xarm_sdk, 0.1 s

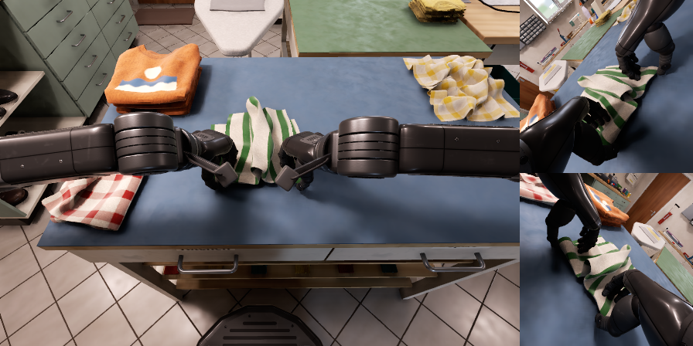R 415 -72 880, 3 1 -100, 90 44 3, 33, tips 15 22 124, 21 71 125, 4 71 125, -13 72 122, -27 74 110. L 422 80 879, 2 -1 -100, -90 44 -3, 42, tips 15 -18 124, 21 -75 125, 4 -75 126, -13 -76 122, -27 -78 109. Base. Head 0 49. Camera 121 0 1305, 58 0 -82, 0 -100 0
right.set_servo_cartesian([415.3, -72.2, 879.5, 178.5, 0.2, 115.8])
right.set_gripper_position(296)
right.move_thumb(15.1, 22.5, 124.1)
right.move_index(20.6, 70.6, 125.0)
right.move_middle(4.4, 71.3, 125.3)
right.move_ring(-12.5, 71.6, 122.0)
right.move_little(-27.3, 73.6, 109.5)
left.set_servo_cartesian([421.6, 79.9, 878.7, -178.5, 0.1, -116.1])
left.set_gripper_position(368)
left.move_thumb(15.2, -18.4, 124.3)
left.move_index(21.0, -74.6, 125.4)
left.move_middle(3.6, -75.4, 125.7)
left.move_ring(-12.6, -75.7, 121.8)
left.move_little(-27.5, -77.9, 109.2)
base.move(0.0, 0.0, 0.0)
head.move(-0.1, 48.6)

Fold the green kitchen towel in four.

right.set_servo_cartesian([416.0, -72.1, 873.2, 178.5, 0.2, 115.8])
right.move_thumb(15.2, 22.0, 124.4)
right.move_index(20.7, 70.0, 124.6)
right.move_middle(4.4, 70.8, 124.8)
right.move_ring(-12.6, 71.5, 122.0)
right.move_little(-27.2, 73.5, 109.5)
left.set_servo_cartesian([421.4, 79.8, 872.2, -178.4, 0.1, -116.1])
left.set_gripper_position(369)
left.move_thumb(15.2, -18.7, 124.3)
left.move_index(21.1, -74.5, 125.4)
left.move_middle(3.6, -75.9, 125.7)
left.move_ring(-12.6, -75.5, 121.8)
left.move_little(-27.3, -78.0, 109.2)
head.move(-0.1, 48.5)
